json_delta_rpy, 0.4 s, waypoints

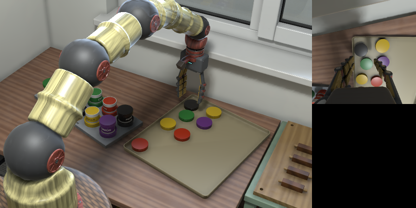R 792 197 85, -2 0 -100, 15 -99 0, 68. Base. Camera -318 -705 1117, 57 56 -60, 71 -70 2

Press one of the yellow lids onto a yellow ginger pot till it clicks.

{"arm": {"position": {"x": 50.2, "y": -66.1, "z": -25.2}, "rotation": {"roll": 0.1, "pitch": -0.5, "yaw": 1.4}}, "base": {"forward": 0.0, "left": 0.1, "turn_left": 0.0}}
